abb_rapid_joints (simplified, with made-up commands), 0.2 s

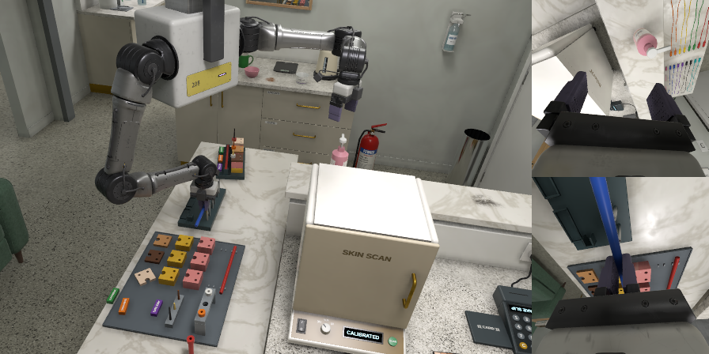R joints 0 26 -78 111 6 -85 140, 110 -55 123, -1 1 -100, 87 49 0, 10. L joints 87 47 -81 112 91 -97 65, 485 209 560, 0 0 -100, 0 100 0, 94. Torso joints 663. Base. Camera 1034 -961 1134, -48 68 -56, 78 62 7
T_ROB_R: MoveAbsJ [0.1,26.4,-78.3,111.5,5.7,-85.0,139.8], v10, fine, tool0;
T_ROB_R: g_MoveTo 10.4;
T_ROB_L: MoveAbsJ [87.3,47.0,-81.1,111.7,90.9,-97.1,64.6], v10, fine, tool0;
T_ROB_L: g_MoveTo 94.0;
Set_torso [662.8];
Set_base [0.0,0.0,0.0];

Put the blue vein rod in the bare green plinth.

T_ROB_R: MoveAbsJ [-3.7,22.5,-81.6,110.2,0.0,-86.3,143.0], v300, fine, tool0;
T_ROB_R: g_MoveTo 6.7;
T_ROB_L: MoveAbsJ [87.2,47.0,-81.1,111.7,90.8,-97.0,64.6], v10, fine, tool0;
Set_base [0.0,0.1,0.0];
